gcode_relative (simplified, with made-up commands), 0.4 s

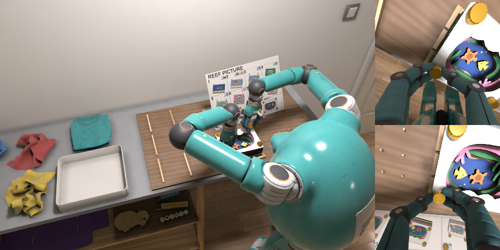R 380 -155 99, -2 0 -100, 25 97 0, 16, tips 0 -16 145, 12 16 146, -12 18 146. L 367 40 99, 0 0 -100, -1 -100 0, 16, tips 0 16 145, 12 -17 146, -12 -18 146. Base. Camera -181 785 1174, 52 -48 -71, -70 -71 -4

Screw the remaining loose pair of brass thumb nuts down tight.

T1 G91 G1 X-1.7 Y1.6 Z-0.1 A-0.7 B0.0 C-50.0 S1.3
T2 G91 G1 X-2.8 Y0.5 Z-0.2 A0.1 B0.0 C-50.1 S1.0
